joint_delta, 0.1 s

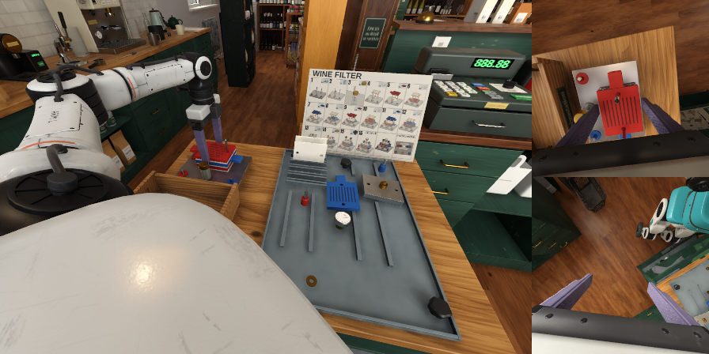R joints 170 54 -141 82 126 -115 17, 360 -421 419, 0 0 -100, 0 100 0, 128. L joints 66 91 -69 70 91 -88 -71, 339 677 82, 0 0 -100, 76 65 0, 98. Torso joints 386. Base. Head 54 41. Camera 119 68 503, 44 61 -66, 81 -59 0

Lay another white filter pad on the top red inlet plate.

R501501500500499500500500 L516501521502487465501506 B500500500
